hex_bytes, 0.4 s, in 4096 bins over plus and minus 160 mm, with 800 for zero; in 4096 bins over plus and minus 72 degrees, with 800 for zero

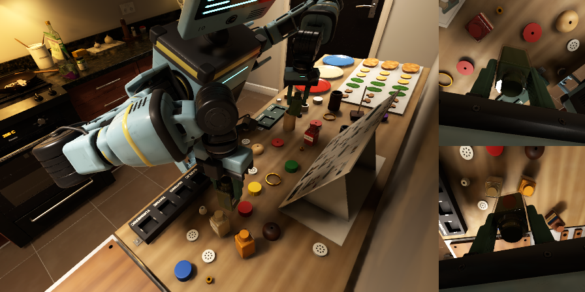R -24 412 345, 1 100 -1, 84 -2 -55, 44. L 239 457 775, -7 100 -1, -98 -6 16, 44. Base. Camera 1479, -7 64 77, 99 10 0

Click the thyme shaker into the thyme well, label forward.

8485157C3800800800AE3C62A939687CB7F338AAF8800800800
